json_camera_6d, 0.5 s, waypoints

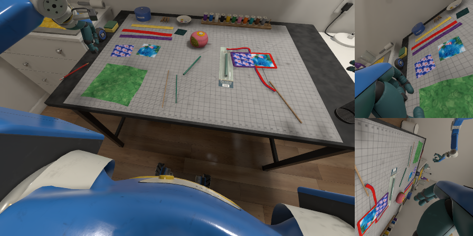R 594 -154 391, 3 -53 85, -100 -4 1, 96, tips 15 -12 123, 21 106 124, 4 106 126. L -314 -275 509, 1 50 87, 24 84 -49, 18, tips 17 -23 107, 17 -69 108, 6 -44 75. Base. Camera 1292, 0 -50 -87
{"right": {"position": [0.594, -0.154, 0.391], "rotation": [-0.022, 0.845, 0.534, -0.999, -0.036, 0.015], "gripper": 0.096, "thumb": [0.015, -0.012, 0.123], "index": [0.021, 0.106, 0.124], "middle": [0.004, 0.106, 0.126]}, "left": {"position": [-0.314, -0.275, 0.509], "rotation": [0.970, -0.214, 0.114, 0.242, 0.840, -0.486], "gripper": 0.018, "thumb": [0.017, -0.023, 0.107], "index": [0.017, -0.069, 0.108], "middle": [0.006, -0.044, 0.075]}, "base": [0.000, 0.000, 0.000]}

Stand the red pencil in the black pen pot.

{"right": {"position": [0.594, -0.154, 0.391], "rotation": [-0.022, 0.845, 0.534, -0.999, -0.036, 0.015], "gripper": 0.096, "thumb": [0.016, -0.012, 0.123], "index": [0.021, 0.105, 0.124], "middle": [0.004, 0.106, 0.126]}, "left": {"position": [-0.430, -0.302, 0.601], "rotation": [0.826, -0.491, 0.278, 0.564, 0.717, -0.410], "gripper": 0.014, "thumb": [0.017, -0.026, 0.106], "index": [0.018, -0.064, 0.107], "middle": [0.006, -0.044, 0.073]}, "base": [0.000, 0.000, 0.000]}
